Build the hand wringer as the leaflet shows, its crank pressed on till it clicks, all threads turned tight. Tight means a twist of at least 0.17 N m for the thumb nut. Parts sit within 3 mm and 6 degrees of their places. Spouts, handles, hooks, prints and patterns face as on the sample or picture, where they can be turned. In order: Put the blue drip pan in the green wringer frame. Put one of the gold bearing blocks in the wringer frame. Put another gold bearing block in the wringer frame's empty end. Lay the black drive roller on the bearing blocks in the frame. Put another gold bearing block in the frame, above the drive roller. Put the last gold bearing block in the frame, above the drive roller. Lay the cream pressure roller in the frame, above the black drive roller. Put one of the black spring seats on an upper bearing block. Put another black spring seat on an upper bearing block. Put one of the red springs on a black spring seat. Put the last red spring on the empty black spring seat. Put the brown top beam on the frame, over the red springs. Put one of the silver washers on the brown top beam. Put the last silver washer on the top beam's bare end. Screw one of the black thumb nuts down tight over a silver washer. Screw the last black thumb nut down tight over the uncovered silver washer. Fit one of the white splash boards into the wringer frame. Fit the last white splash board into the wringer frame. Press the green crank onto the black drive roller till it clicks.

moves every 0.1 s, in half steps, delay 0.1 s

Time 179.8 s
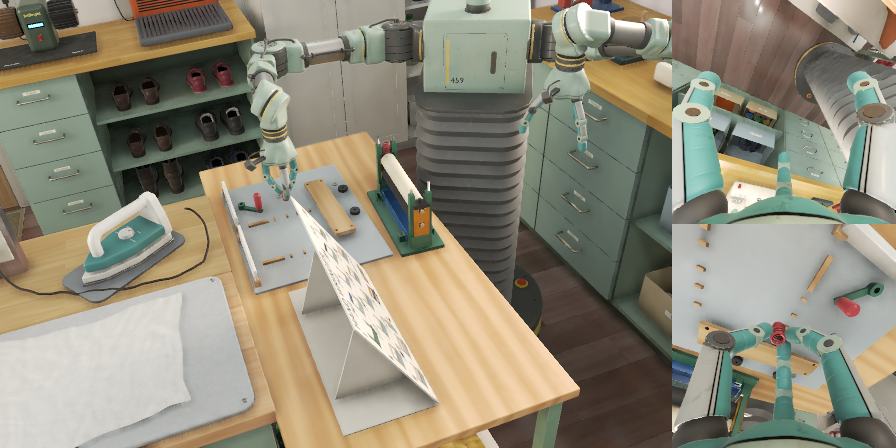C536 R452715582500600500472500596013t500477647i509505647m491505647e441658653 L611681570500600500403500523142t500582647i571459647m429459647e678640581

R621460455500502500500
R619460455
R619460455
R619460455
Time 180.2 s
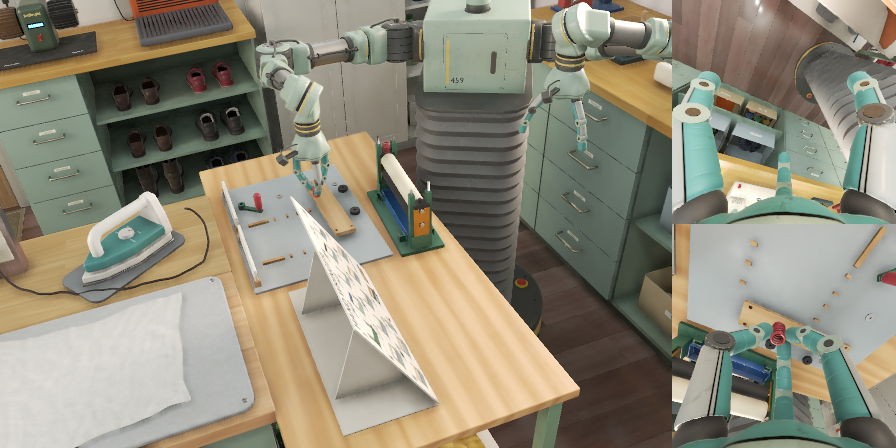C536 R472709574499600500473499596013t500477647i509505647m491505647e447655640 L611681570500600500403500523142t500582647i571459647m429459647e678640581

R619460455
R618462457500502500500
R618460457
R618460457498502499500
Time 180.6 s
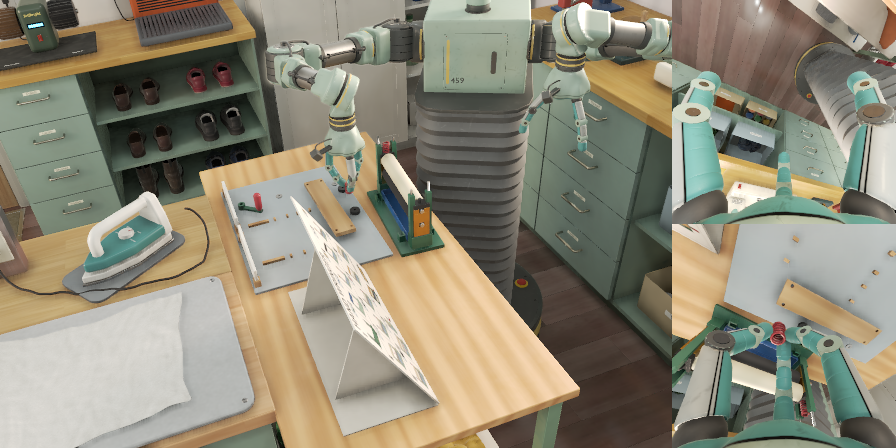C536 R493703566499600501474499596013t500477647i509505647m491505647e457651626 L611681570500600500403500523142t500582647i571459647m429459647e678640581

R616460456499502498500
R616462456
R614462455
R603464460500502500500
